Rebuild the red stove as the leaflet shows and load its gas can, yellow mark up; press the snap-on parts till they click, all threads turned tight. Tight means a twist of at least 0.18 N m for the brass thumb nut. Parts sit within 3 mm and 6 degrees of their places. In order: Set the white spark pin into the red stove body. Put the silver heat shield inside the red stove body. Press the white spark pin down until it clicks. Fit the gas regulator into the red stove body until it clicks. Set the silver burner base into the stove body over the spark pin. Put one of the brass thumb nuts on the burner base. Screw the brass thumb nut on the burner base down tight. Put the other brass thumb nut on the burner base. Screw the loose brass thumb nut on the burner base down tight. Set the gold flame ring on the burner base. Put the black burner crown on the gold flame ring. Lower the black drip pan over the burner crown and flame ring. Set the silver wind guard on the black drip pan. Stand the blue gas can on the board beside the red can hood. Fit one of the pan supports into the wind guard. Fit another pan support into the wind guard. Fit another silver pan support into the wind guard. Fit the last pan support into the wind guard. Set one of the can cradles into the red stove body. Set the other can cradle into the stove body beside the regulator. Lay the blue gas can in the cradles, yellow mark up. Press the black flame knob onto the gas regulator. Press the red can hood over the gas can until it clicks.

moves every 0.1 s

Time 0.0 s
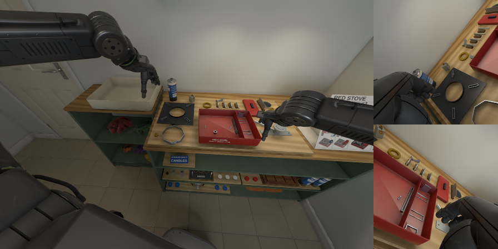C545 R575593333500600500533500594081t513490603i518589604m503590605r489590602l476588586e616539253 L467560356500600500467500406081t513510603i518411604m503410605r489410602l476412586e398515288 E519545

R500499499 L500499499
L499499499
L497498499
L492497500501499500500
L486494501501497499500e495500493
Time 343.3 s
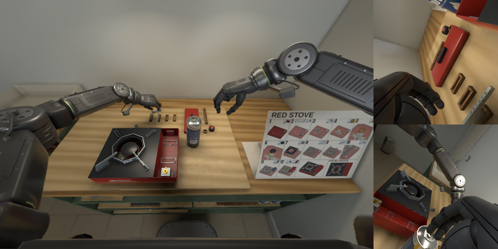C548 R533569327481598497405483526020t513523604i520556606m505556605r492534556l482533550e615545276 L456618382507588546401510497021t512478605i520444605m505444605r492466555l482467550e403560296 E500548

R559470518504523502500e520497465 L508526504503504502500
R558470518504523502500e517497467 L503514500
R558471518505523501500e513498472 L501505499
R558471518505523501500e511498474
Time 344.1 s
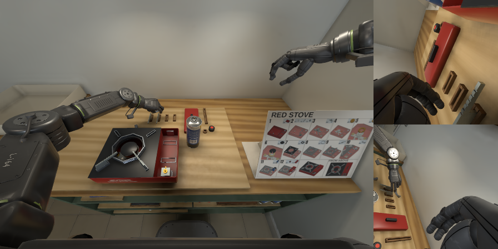C548 R574549341481597517433474570020t513523604i520556606m505556605r492534556l482533550e625545257 L458624384508587548400509500022t512478605i520444605m505444605r492466555l482467550e406565298 E500548

R553473517505521502500
R545477514504518501500
R531484510503513500500
R516491505
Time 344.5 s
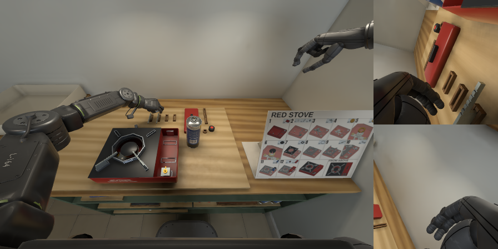C548 R589542346483595525449470580020t513523604i520556606m505556605r492534556l482533550e625544254 L457624384507587548400509500022t512478605i520444605m505444605r492466555l482467550e406565298 E500548

hold
R499498500
hold
R498499499500500500500
L499500499500500501500
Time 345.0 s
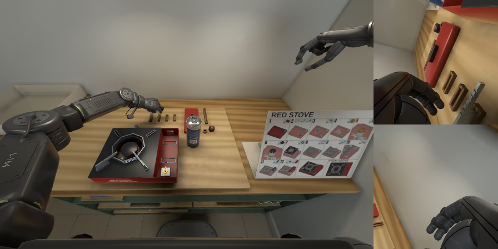C548 R590542346484595526450470581020t513523604i520556606m505556605r492534556l482533550e625544255 L458624384508587548400509500022t512478605i520444605m505444605r492466555l482467550e406565298 E500548

L499507498499500504500
L500516498499500508500
L500521498e511503507
L500522498
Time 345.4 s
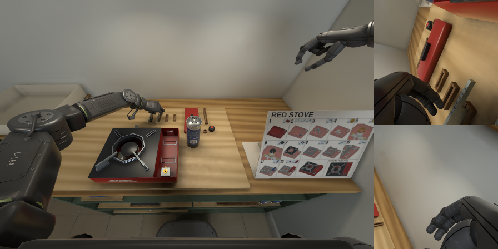C548 R590542346484595526450470581020t513523604i520556606m505556605r492534556l482533550e625544255 L457628383502588547400502499022t512478605i520444605m505444605r492466555l482467550e408565299 E500548

L500515498500500502500
hold
hold
hold
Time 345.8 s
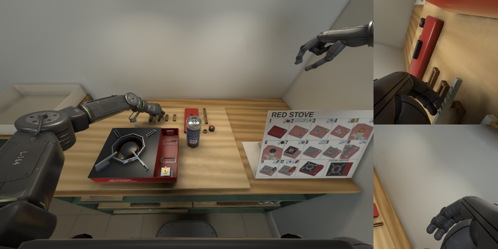C548 R589542346484595526450470581020t513523604i520556606m505556605r492534556l482533550e625544255 L457632383500588547400501499022t512478605i520444605m505444605r492466555l482467550e409566300 E500548

hold
Lt500493500i500505500m500504500
hold
Li500505500m500505500
Lt500494500i500505500m500505500
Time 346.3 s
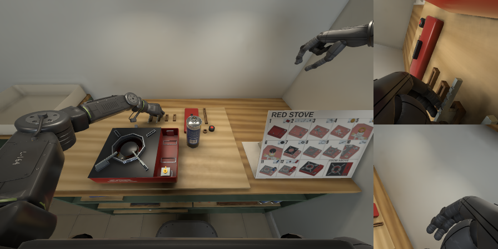C548 R590542346484595526450470581020t513523604i520556606m505556605r492534556l482533550e625544255 L457632383500588547400501499011t512472605i520448605m505448605r492466555l482467550e409566300 E500548

Lt500495500i500505500m500505500
Lt500494500i500505500m500505500
Lt500494500i500506500m500505500
Lt500499499m500505500
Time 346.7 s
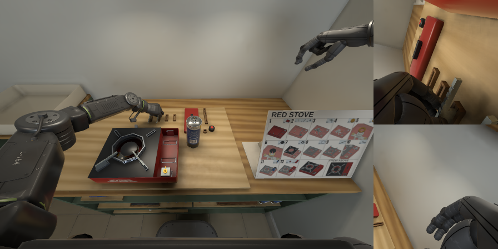C548 R589542346484595526450470581020t513523604i520556606m505556605r492534556l482533550e625544255 L457632383500588547400501499003t512468605i520453606m505452605r492466555l482467550e409566300 E500548

L499500499t501494498i499502499m500501499
Lt502489496i499503498m500502498r500500498l500500498
Lt502484494i499504497m500503497l501500498
Li499506497m500505497r500500497
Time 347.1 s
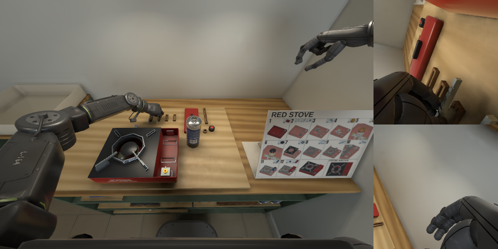C548 R590542346484595526450470581020t513523604i520556606m505556605r492534556l482533550e625544255 L457632383500588547400501499001t512466605i520453606m505453605r492466554l482467549e409566300 E500548

Li499507497l501499498
Lm499507497r500500498
Lt501488496r500500498l500500498
hold
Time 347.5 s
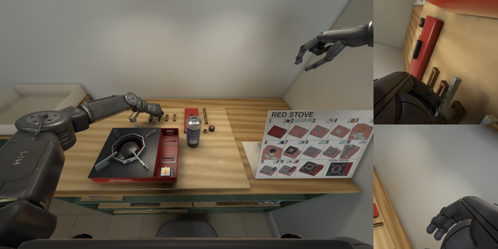C548 R589542346484595526450470581020t513523604i520556606m505556605r492534556l482533550e625544255 L457632383500588547400501499000t512466605i521453605m505453605r492466551l482467546e409566300 E500548

Lr500500498l500500498
hold
L499497499t502487495m500506498r500500498l500499498
L499489499
L499480498
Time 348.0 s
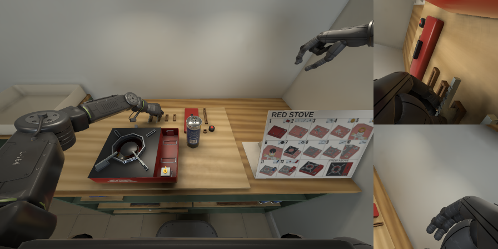C548 R590542346484595526450470581020t513523604i520556606m505556605r492534556l482533550e625544255 L457631383500588547400501499000t512466605i521453605m505453605r492466549l482466544e409566300 E500548

L497472496500498500500i498507498m500506497r500499499l500499499
L494467492500495500500
Re499500503 L487460484500489500500e476463487
L480455476500484500500e471450480
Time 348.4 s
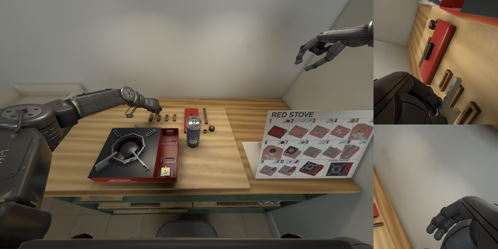C548 R590542346484595526450470581020t513523604i520556606m505556605r492534556l482533550e625544254 L456621381497588547400500494000t513466605i520454606m506453605r492466548l482465543e404558297 E500548

L475452468500480499500r499499499
L471454463500478499500e469445465
L467462458499478499500e468458459
L464472454499478499500e465477454
